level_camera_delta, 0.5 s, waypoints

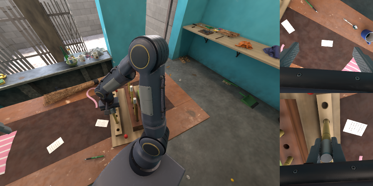R -180 601 338, 0 100 0, -97 0 -25, 19. L -449 312 67, 0 100 0, -66 0 -76, 110. Base. Head -49 50. Camera 830, 0 77 64, 100 0 0

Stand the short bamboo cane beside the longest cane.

R500470500500500500481 L500500500 B500500500
